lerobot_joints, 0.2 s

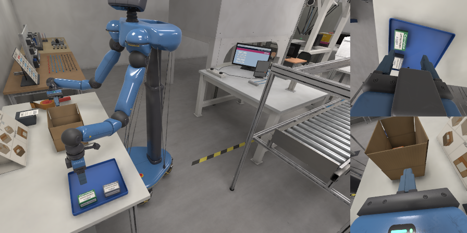R joints 21 28 70 63 -113 87, 565 -205 164, -1 88 -47, 100 1 0, 0. L joints 37 33 81 0 -112 -37, 511 543 152, 3 1 -100, 1 -100 -1, 72. Torso joints 682. Base. Camera 474 1246 870, -46 -71 -53, -86 51 6
{"right_j1.pos": 20.9, "right_j2.pos": 27.8, "right_j3.pos": 70.2, "right_j4.pos": 62.6, "right_j5.pos": -112.9, "right_j6.pos": 87.2, "right_grip.pos": 0, "left_j1.pos": 37.4, "left_j2.pos": 33.1, "left_j3.pos": 80.6, "left_j4.pos": 0.5, "left_j5.pos": -112.1, "left_j6.pos": -36.8, "left_grip.pos": 77, "t1.pos": 681.9, "forward.pos": 0.0, "left.pos": 0.0, "turn_left.pos": 0.0}

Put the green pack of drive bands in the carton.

{"right_j1.pos": 21.0, "right_j2.pos": 27.9, "right_j3.pos": 70.2, "right_j4.pos": 62.6, "right_j5.pos": -113.0, "right_j6.pos": 87.1, "right_grip.pos": 0, "left_j1.pos": 40.3, "left_j2.pos": 35.6, "left_j3.pos": 69.5, "left_j4.pos": 0.2, "left_j5.pos": -104.8, "left_j6.pos": -39.7, "left_grip.pos": 77, "t1.pos": 681.9, "forward.pos": 0.0, "left.pos": 0.0, "turn_left.pos": 0.0}
